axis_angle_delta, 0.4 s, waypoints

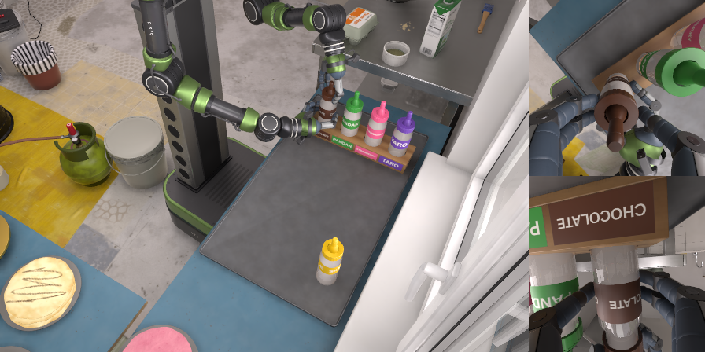R 431 87 98, 10 97 -21, -100 10 0, 48, tips 0 -32 145, 12 33 146, -12 33 146. L 431 92 175, -1 0 -100, 82 -57 -1, 48, tips 0 34 145, 12 -32 146, -12 -32 146. Base. Camera 892 -894 1137, -36 49 -79, 81 59 -1

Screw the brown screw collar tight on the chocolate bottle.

right position: 0.0 0.0 0.0; gripper: 3.4; thumb: 0.0 2.2 -0.7; index: 0.0 -2.0 -0.5; middle: 0.0 -1.9 -0.4
left position: 0.1 0.0 0.0; rotation: -0.01 -0.02 -1.00 35.7; gripper: 2.9; thumb: 0.0 -1.7 -0.5; index: 0.0 1.2 -0.3; middle: 0.0 1.3 -0.3
base: 0.0 0.0 0.0
